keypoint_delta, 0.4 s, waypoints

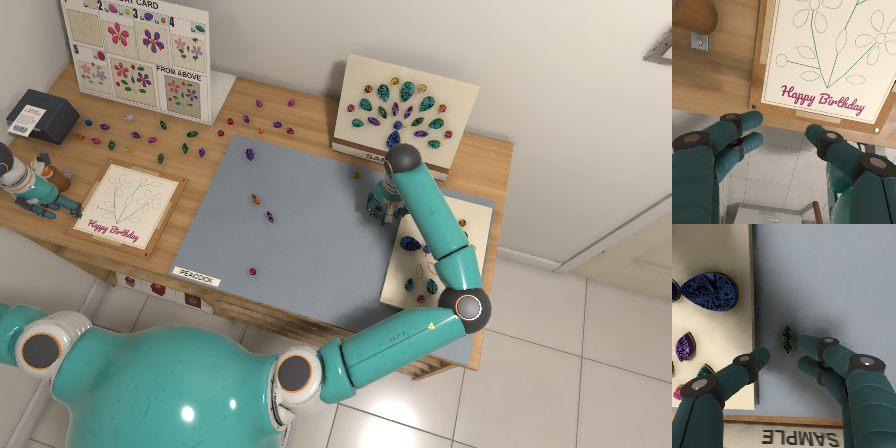R 135 953 448, -1 100 0, -98 -1 18, 26, tips 0 -22 146, 12 21 147, -12 21 147. L -626 901 423, 0 100 1, 99 0 -14, 40, tips 0 29 145, 12 -28 147, -12 -28 147. Base. Camera 1812, 1 92 40, 100 -1 0

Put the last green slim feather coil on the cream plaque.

R497533501501499499501499500t500500500i500500500m500500500 L500500500496500501504500500t500500500i500500500m500500500
